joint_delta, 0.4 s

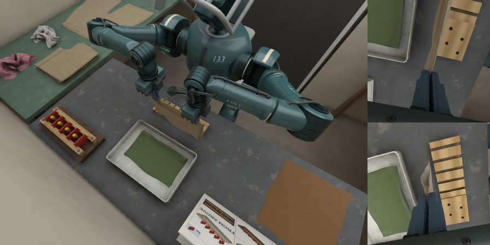R joints 112 32 -83 112 -65 100 -7, 351 -89 999, -1 -1 -100, -100 0 1, 3. L joints 118 36 -89 114 117 -96 -11, 354 108 1000, 1 0 -100, -100 1 -1, 2. Torso joints 267. Base. Camera 642 282 1576, -38 -31 -87, -57 82 -4

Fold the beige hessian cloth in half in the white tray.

R498501499481485504479497 L497489499474488496485503 B500500500
